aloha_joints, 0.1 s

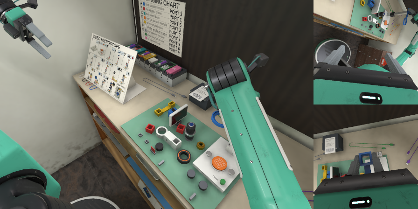R joints 100 76 -79 112 -114 83 52, 607 -481 282, 64 -21 -74, -31 -95 0, 32. L joints 104 57 -57 123 -55 80 -110, 405 145 406, 13 -64 -76, -17 -77 62, 110. Torso joints 587. Camera 132 -470 651, 62 40 -68, 52 -85 -3
[1.817, 1.003, -0.998, 2.138, -0.953, 1.401, -1.919, 1.00, 1.742, 1.333, -1.376, 1.956, -1.985, 1.443, 0.912, 0.29, 0.587]

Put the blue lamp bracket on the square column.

[1.817, 1.003, -0.999, 2.138, -0.954, 1.402, -1.919, 1.00, 1.742, 1.367, -1.355, 1.901, -1.964, 1.426, 0.830, 0.00, 0.587]
